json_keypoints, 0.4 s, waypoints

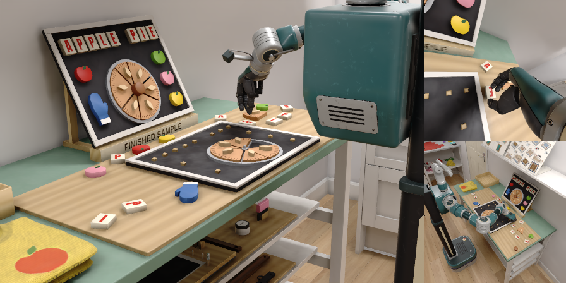R 531 -380 71, 2 0 -100, 79 -61 2, 24, tips 15 27 124, 24 66 125, 7 66 125, -10 40 66, -21 39 59. Base. Camera -315 965 480, 56 -77 -30, -81 -58 -2
{"arm": {"points": [527.9, -379.7, 191.2, 513.3, -366.4, 70.8, 548.1, -393.5, 71.7], "thumb": [15.1, 27.1, 124.0], "index": [23.5, 66.3, 125.2], "middle": [6.6, 66.1, 125.0], "ring": [-9.9, 39.9, 65.8], "little": [-21.4, 39.0, 59.2]}, "base": [0.0, 0.0, 0.000]}

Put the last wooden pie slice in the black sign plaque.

{"arm": {"points": [561.7, -483.2, 185.6, 544.7, -475.6, 65.1, 585.8, -491.2, 66.3], "thumb": [15.1, 27.3, 123.9], "index": [23.8, 66.5, 125.2], "middle": [6.6, 66.2, 124.9], "ring": [-9.9, 39.9, 66.2], "little": [-21.2, 38.9, 59.2]}, "base": [0.0, 0.1, 0.000]}
